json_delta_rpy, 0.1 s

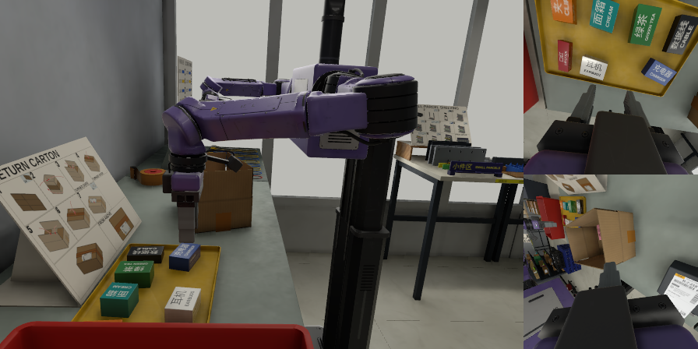R 421 -285 270, 0 71 -71, 26 -68 -68, 0. L 411 421 156, -1 -1 -100, 0 -100 1, 53. Base. Camera 336 1055 438, -10 -96 -25, -100 8 5

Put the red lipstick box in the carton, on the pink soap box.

{"left": {"position": {"x": 0.8, "y": 26.6, "z": -11.6}, "rotation": {"roll": 0.0, "pitch": 0.1, "yaw": -1.1}}}
